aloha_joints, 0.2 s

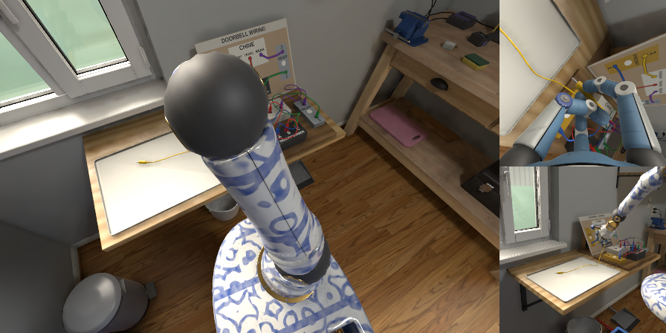R joints -52 21 -44 123 -21 3 96, 581 61 995, 65 -10 -75, 34 -85 41, 18, tips 0 29 102, 11 2 137, -11 2 137. Torso joints 527. Base. Camera 6 126 1539, 51 -19 -84, -35 -94 0
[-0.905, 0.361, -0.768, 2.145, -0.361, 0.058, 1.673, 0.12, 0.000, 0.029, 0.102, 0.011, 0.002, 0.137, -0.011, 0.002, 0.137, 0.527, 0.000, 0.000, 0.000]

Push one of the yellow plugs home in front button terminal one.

[-1.098, 0.496, -1.049, 2.189, -0.454, -0.002, 1.607, 0.02, 0.000, 0.028, 0.101, -0.002, 0.001, 0.131, 0.002, 0.000, 0.130, 0.527, 0.000, 0.000, 0.000]
